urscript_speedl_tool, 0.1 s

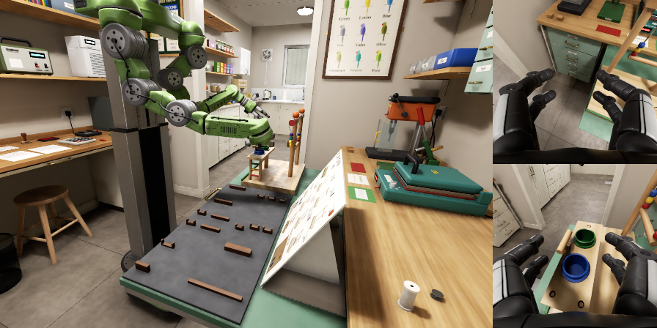R 72 252 1062, 6 39 92, 100 -1 -6, 88, tips 18 -52 147, 18 52 147, -18 52 147, -18 -52 147. L 124 182 1425, 82 57 2, 2 0 -100, 60, tips 18 38 147, 18 -38 147, -18 -38 146, -18 38 147. Base. Camera 462, 1 33 94, 100 -3 0

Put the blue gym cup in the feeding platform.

speedl(in_tool([0.080, 0.000, -0.177, -0.08, 0.17, 0.02]), a=5) # right
rq_move(73) # right
set_thumb([0.000, 0.000, 0.000]) # right
set_index([0.000, 0.000, 0.000]) # right
set_middle([0.000, 0.000, 0.000]) # right
set_ring([0.000, 0.000, 0.000]) # right
speedl(in_tool([0.000, 0.000, 0.000, 0.00, 0.00, 0.00]), a=5) # left
rq_move(133) # left
set_thumb([0.000, 0.000, 0.000]) # left
set_index([0.000, 0.000, 0.000]) # left
set_middle([0.000, 0.000, 0.000]) # left
set_ring([0.000, 0.000, 0.000]) # left
set_base([0.000, 0.000, 0.00])
